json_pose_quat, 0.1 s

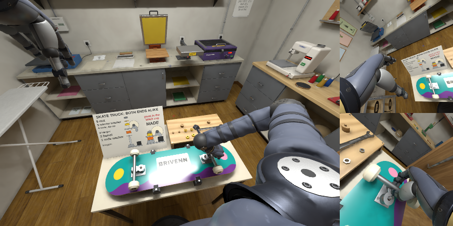R 313 -407 962, 0 0 -100, -25 -97 0, 9, tips 15 34 124, 23 58 125, 7 57 125, -10 43 56, -22 42 51. L 468 48 1504, 0 0 -100, -100 0 0, 96, tips 15 12 123, 21 -106 124, 4 -106 125, -13 -107 122, -28 -104 102. Base. Camera 123 -38 1629, 64 -33 -70, -46 -89 0
{"right": {"position": [0.313, -0.407, 0.962], "rotation": [0.002, 0.992, -0.127, 0.000], "gripper": 0.009, "thumb": [0.015, 0.034, 0.124], "index": [0.023, 0.058, 0.125], "middle": [0.007, 0.057, 0.125], "ring": [-0.010, 0.043, 0.056], "little": [-0.022, 0.042, 0.051]}, "left": {"position": [0.468, 0.048, 1.504], "rotation": [0.001, 0.708, -0.707, 0.000], "gripper": 0.096, "thumb": [0.015, 0.012, 0.123], "index": [0.021, -0.106, 0.124], "middle": [0.004, -0.106, 0.125], "ring": [-0.013, -0.107, 0.122], "little": [-0.028, -0.104, 0.102]}, "base": [0.000, 0.000, 0.000]}

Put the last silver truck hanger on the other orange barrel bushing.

{"right": {"position": [0.312, -0.408, 0.963], "gripper": 0.000, "thumb": [0.015, 0.046, 0.121], "index": [0.022, 0.053, 0.124], "middle": [0.006, 0.050, 0.122], "ring": [-0.010, 0.042, 0.056], "little": [-0.021, 0.042, 0.051]}}
